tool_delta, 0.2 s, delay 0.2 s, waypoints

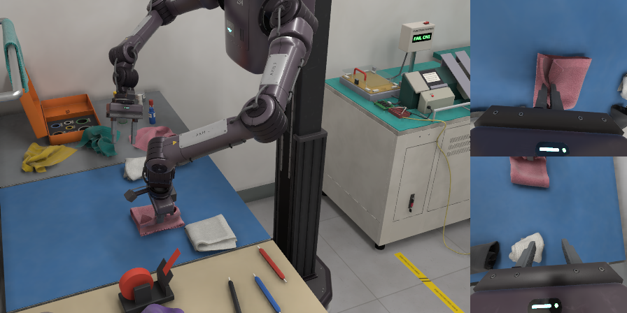R -373 818 1518, -4 87 -49, -88 -26 -40, 52. L -229 925 1236, -13 95 28, -40 -31 87, 5. Base. Camera 1744, 0 50 86, 100 1 0

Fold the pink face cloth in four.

R499500500501500501500 L499494496500500500540 B500500500
